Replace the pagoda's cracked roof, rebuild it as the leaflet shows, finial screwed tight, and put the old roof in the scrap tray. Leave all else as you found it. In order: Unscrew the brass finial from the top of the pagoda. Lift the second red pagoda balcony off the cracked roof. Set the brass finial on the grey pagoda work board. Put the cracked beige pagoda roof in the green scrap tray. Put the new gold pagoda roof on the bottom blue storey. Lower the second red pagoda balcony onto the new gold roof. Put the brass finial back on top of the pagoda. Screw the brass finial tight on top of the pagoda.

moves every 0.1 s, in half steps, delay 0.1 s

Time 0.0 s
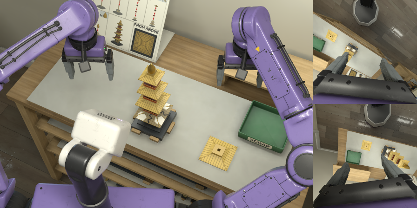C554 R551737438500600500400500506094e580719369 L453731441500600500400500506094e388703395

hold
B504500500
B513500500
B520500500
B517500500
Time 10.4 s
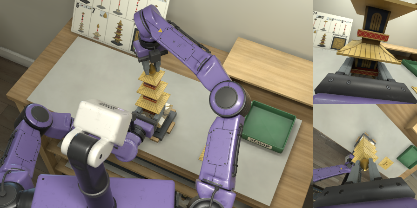C554 R491779484500600500584500555025e543730418 L493830489545500589589500455057e403777434

R500500502500358500500
R500500502500358500500
R500500502500360500500
R500498502500360500500
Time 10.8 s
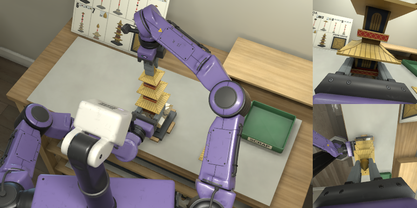C554 R491779484500600500518500598025e542729418 L493830489545500589589500455057e403777434

R500498502500360500500
R500498500500360500500
R500498500502360500500
R500498500500360500500
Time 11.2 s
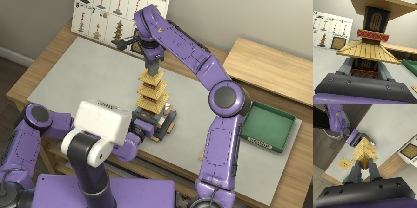C554 R491779484500600500441500581025e542729418 L493830489545500589589500455057e403777434

R500498500500358500500
R500498500500366500500
R500498500500404500500
R500498500502448500500
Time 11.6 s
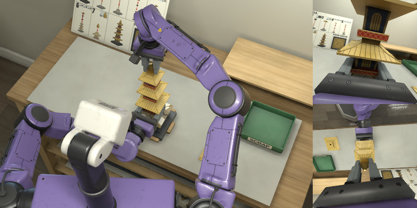C554 R491779484500600500402500519025e542729418 L493830489545500589589500455057e403777434

hold
hold
hold
R500498500500546500511
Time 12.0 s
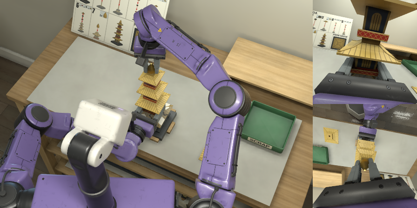C554 R491779484500600500401500511025e542728418 L493830489545500589589500455057e403777434

R500498500500592500500
R500500500500632500500
R500500500500642500500
R500502500500644502500
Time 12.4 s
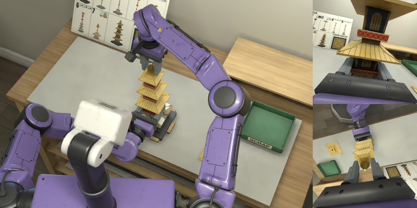C554 R491779484500600500425500566036e542729418 L493830489545500589589500455057e403777434

R500500500500644502500
R500500500500646500500
R500500500500646500500
R500500500500646500500
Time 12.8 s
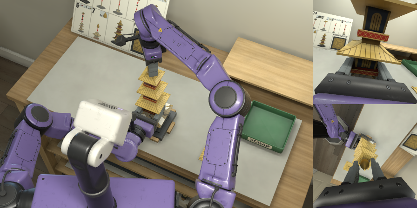C554 R491779484500600500498500600036e542729418 L493830489545500589589500455057e403777434

R500500500502644500500
R500500500500644500500
R500500500500644500500
R500500500500646500500
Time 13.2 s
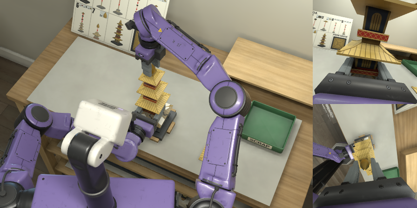C554 R491779484500600500573500569036e542730418 L493830489545500589589500455057e403777434

R500500500500646500500
R500500500500646500500
R500500500500644500500
R500500500500644500500
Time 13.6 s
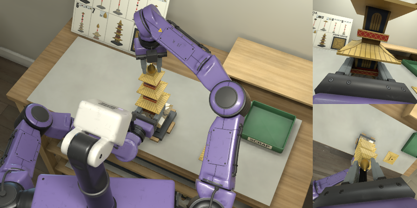C554 R491779484500600500600500492036e543730419 L493830489545500589589500455057e403777434

R500500500500644500500
R500500500500644500500
R500500500500644500500
R500500500500646500500
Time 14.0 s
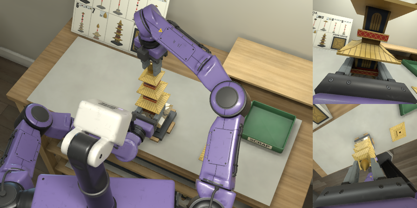C554 R491779484500600500561500421036e543731419 L493830489545500589589500455057e403777434

R500500500500646500500
R500500500500646500500
R500500500500644500500
R500500500500644500500
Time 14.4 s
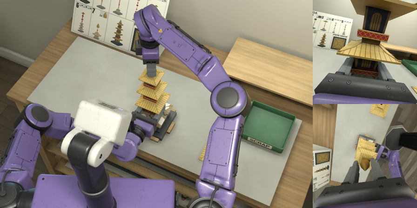C554 R491779484500600500482500402036e543732419 L493830489545500589589500455057e403777434

R500500500500644500500
R500500500500644500500
R500500500500638500500
R500500500500600500500
